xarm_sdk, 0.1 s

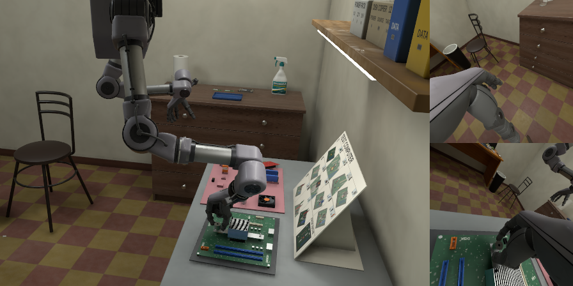R 293 -398 52, 0 1 -100, -59 81 1, 13, tips 15 27 125, 22 66 125, 5 43 74, -11 40 66, -27 38 59. L 219 359 139, 39 3 -92, 69 -67 27, 96, tips 15 12 123, 26 -105 124, 5 -106 125, -16 -106 122, -40 -102 103. Base. Camera 143 -1356 713, 12 92 -38, 99 -11 4
right.set_servo_cartesian([292.7, -397.9, 52.3, 179.7, 0.4, -144.2])
right.set_gripper_position(114)
right.move_thumb(15.1, 26.6, 124.5)
right.move_index(22.1, 65.7, 125.5)
right.move_middle(5.0, 43.1, 74.3)
right.move_ring(-11.3, 40.0, 66.0)
right.move_little(-27.1, 37.9, 59.1)
left.set_servo_cartesian([218.6, 359.0, 139.0, 163.7, -16.0, 50.6])
left.set_gripper_position(850)
left.move_thumb(15.0, 12.0, 123.1)
left.move_index(25.9, -105.4, 124.4)
left.move_middle(5.0, -106.2, 125.3)
left.move_ring(-16.1, -106.4, 121.7)
left.move_little(-39.7, -102.0, 103.2)
base.move(0.0, 0.0, 0.0)

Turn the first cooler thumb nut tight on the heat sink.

right.set_servo_cartesian([292.7, -397.8, 52.4, 179.9, 0.2, -144.5])
right.set_gripper_position(65)
right.move_thumb(15.1, 31.6, 124.5)
right.move_index(22.1, 61.7, 125.5)
right.move_middle(5.0, 43.2, 74.0)
right.move_ring(-11.5, 40.6, 65.3)
right.move_little(-27.2, 37.9, 59.2)
left.set_servo_cartesian([218.9, 359.0, 139.0, 163.7, -16.0, 50.6])
